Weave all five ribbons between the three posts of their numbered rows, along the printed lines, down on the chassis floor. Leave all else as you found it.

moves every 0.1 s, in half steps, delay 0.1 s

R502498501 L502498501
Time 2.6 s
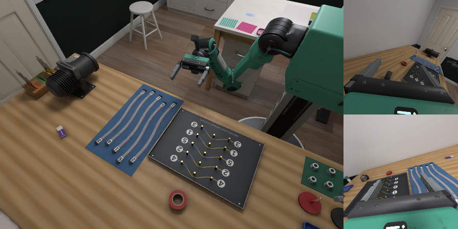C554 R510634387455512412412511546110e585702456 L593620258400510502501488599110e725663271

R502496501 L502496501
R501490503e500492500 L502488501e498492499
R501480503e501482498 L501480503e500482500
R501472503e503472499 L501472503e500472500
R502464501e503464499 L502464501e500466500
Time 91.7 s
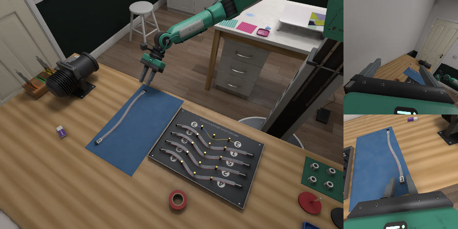C554 R462662414454568442422500562031e568610488 L593552258401510502501488599110e725595271

hold
R501508498
R498520495
R497530492
R498538490
R498534495
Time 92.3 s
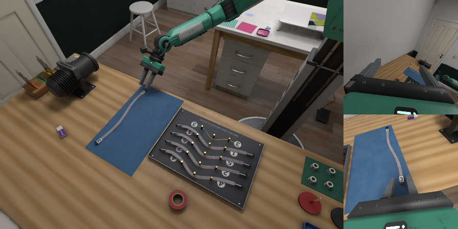C554 R461667412454568442422500562031e567613485 L593552258401510502501488599110e726595271

R500524496
R503512499
hold
hold
R502498501500500500469
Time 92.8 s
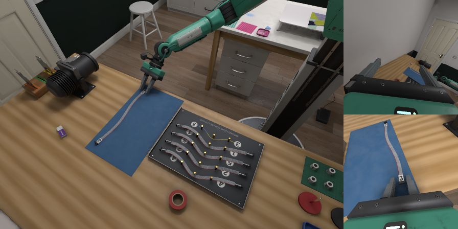C554 R461672411454568442422500563031e567614484 L593552258401510502501488599110e726595271

hold
hold
hold
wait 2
R500476500500498500500e499498502
R501452498
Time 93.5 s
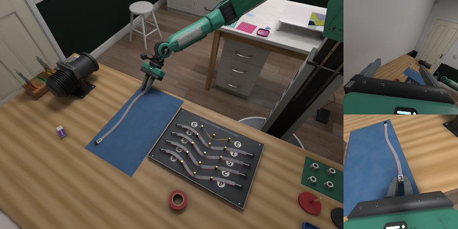C554 R461672411454568442422500563016e567614484 L593552258401510502501488599110e726595271

R499440497500496500500
R499436497
R496428494499496502500
R494420489499496502500
R490412483500496500500
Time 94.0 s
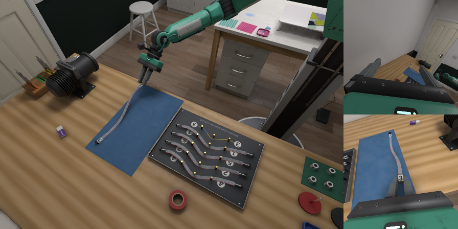C554 R460655410456567441420500560016e564607489 L593552258401510502501488599110e726595271

R485404474500496500500
R482402468500496500500
R478404462498496499500
R474410455498496499500
R472418450500496500500
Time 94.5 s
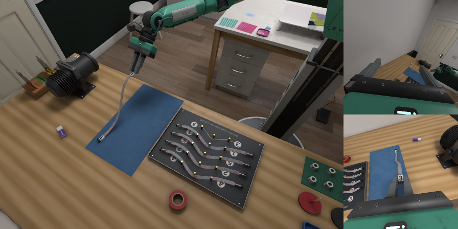C554 R454630401459567439418501557016e551598489 L593552258401510502501488599110e726595271

R469426442499496502500
R463430435499496502500
R460440432500496500500
R460452427500496500500
R457462424499496502500
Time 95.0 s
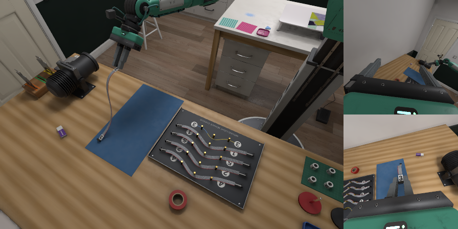C554 R446613385461567437416501554016e536590481 L593552258401510502501488599110e726595271

R456468423499496502500e435472434
R461468430499496502500e448486431
R468466440499496502500
R477464453
R484462462
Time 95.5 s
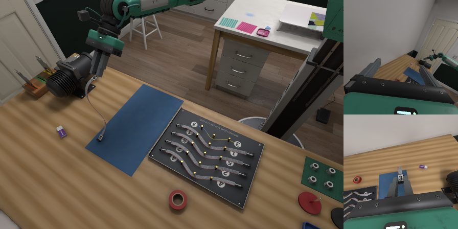C554 R433604364463567436414500550016e519582463 L593552258401510502501488599110e726595271

R496458474500498500500
R510452483500496500500 L504498502
R524454491500492500500
R534458493500490500500
R544466495500488500500
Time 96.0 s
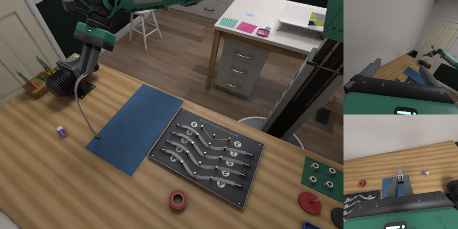C554 R434594359465567435412500547016e516579459 L593552258401510502501488599110e726595271

R552476497498484499500
R563484497498482499500
R570488496500480500500e511504520
R577492495500478500500
R582496493500476500500
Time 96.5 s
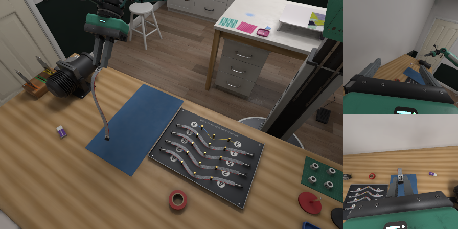C554 R450588357477567430405500532016e519577467 L593552258401510503501488599110e726595271

R587496493500474500500
R589496492500474500500
R587498491500474500500
R588498489500474500500e512518503
R588498489498474499500
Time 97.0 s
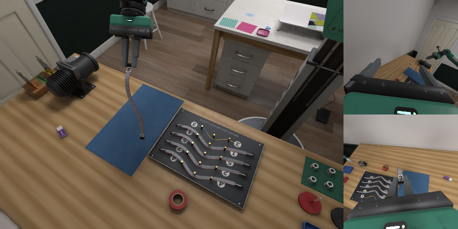C554 R473588355493567426400500509016e523580472 L593552258401510503501488599110e726595271

R588498489499474497500
R586498488500474500500
R586498488500474500500
R586498488500474500500
R587496486500474500500
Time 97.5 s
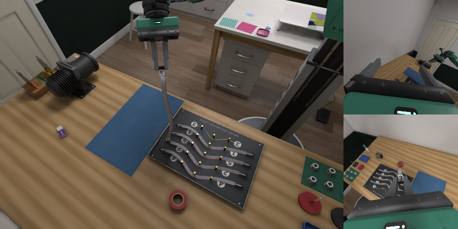C554 R494588352509567426401500487016e525583473 L593552258401510502501488599110e726595271

R587496486500474500500
R587498486501474498500
R588498485501474498500
R588498485500476500500
R586496484498476499500
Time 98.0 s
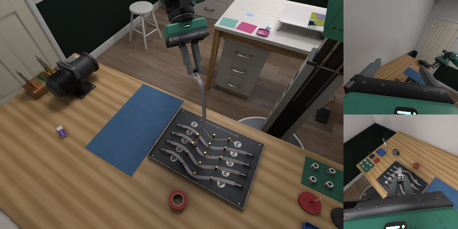C554 R520588348529568432408500461016e523583470 L593552258401510502501488599110e726595271

R589496483498474499500
R589498483500474500500e487516461
R587498482500476500500
R586500484500476500500
R582502484500476500500
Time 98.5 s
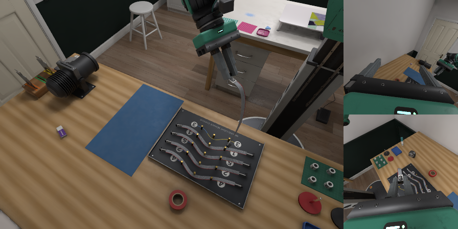C554 R541588344542568439418500443016e521586463 L593552258401510502501488599110e726595271

R573506484500478500500
R565510487498482499500
R555512490498486499500
R548514491500486500500
R538514493500488500500
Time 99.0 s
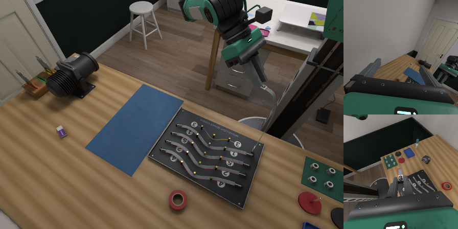C554 R560590340553567448430500429016e520592452 L593552258401510502501488599110e726595271

R529512493500492500500
R521508496500496500500
R513504499500498500500
hold
hold
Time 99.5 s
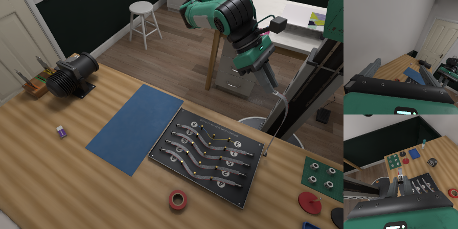C554 R567594338556567452435500424016e521596447 L593552258401510502501488599110e726595271

hold
hold
hold
hold
hold
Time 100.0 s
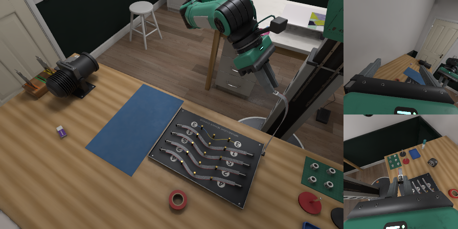C554 R567594338556567452435500424016e521596447 L593552258401510502501488599110e726595271

hold
hold
hold
hold
hold
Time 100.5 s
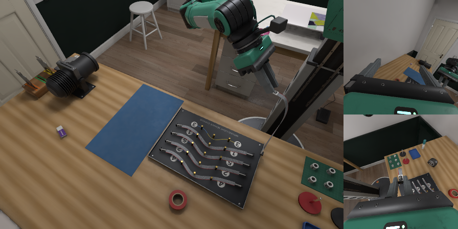C554 R567594338556567452435500424016e521596447 L593552258401510502501488599110e726595271

hold
hold
hold
hold
R501506503498498499500
